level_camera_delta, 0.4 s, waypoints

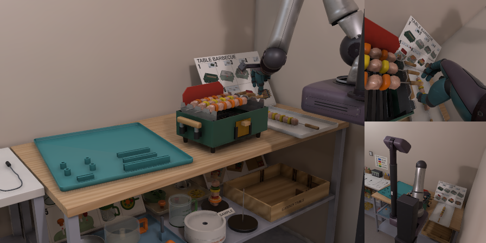R 291 325 1522, 7 90 42, -12 -41 90, 37, tips 15 21 124, 24 72 125, 6 73 125, -10 40 66, -21 39 60. Base. Camera 520, 0 29 96, 100 1 0

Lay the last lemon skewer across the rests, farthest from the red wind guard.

R574530567499551535501t500500500i500500500r500500500l500500500 B500500500
